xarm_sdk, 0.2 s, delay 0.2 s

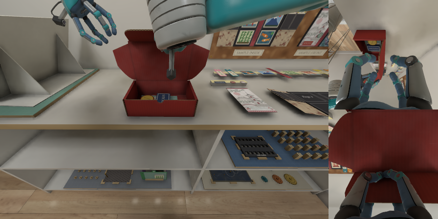R 553 -21 1019, 98 -2 -22, 17 70 69, 2, tips 0 -7 122, 9 0 123, 0 9 123, -9 0 123. L 589 188 1024, -1 -57 -82, 71 57 -41, 46, tips 0 30 123, 30 0 123, 0 -30 123, -30 0 123. Base. Head 0 38. Camera 163 0 1056, 79 0 -62, 0 -100 0
right.set_servo_cartesian([553.0, -20.9, 1019.2, 107.6, 43.6, 101.0])
right.set_gripper_position(13)
right.move_thumb(0.0, -6.6, 121.7)
right.move_index(9.0, 0.0, 123.1)
right.move_middle(0.0, 8.8, 123.1)
right.move_ring(-9.2, 0.0, 122.8)
left.set_servo_cartesian([589.5, 187.8, 1024.2, -153.6, 23.5, 139.7])
left.set_gripper_position(310)
left.move_thumb(0.0, 29.8, 122.9)
left.move_index(30.0, 0.0, 122.8)
left.move_middle(0.0, -29.6, 123.1)
left.move_ring(-29.9, 0.0, 122.8)
base.move(0.0, 0.0, 0.0)
head.move(-0.1, 38.0)

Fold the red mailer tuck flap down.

right.set_servo_cartesian([548.9, -20.7, 1012.5, 82.1, 45.2, 82.7])
right.set_gripper_position(0)
right.move_thumb(0.0, 11.1, 108.9)
right.move_index(-23.0, 1.0, 97.1)
right.move_middle(0.0, -21.5, 99.4)
right.move_ring(19.8, 1.0, 99.8)
left.set_servo_cartesian([589.7, 187.9, 1024.4, -153.6, 23.5, 139.7])
left.set_gripper_position(312)
left.move_thumb(0.0, 30.0, 123.0)
left.move_index(30.4, 0.0, 122.9)
left.move_middle(0.0, -29.9, 122.6)
left.move_ring(-30.2, 0.0, 122.9)
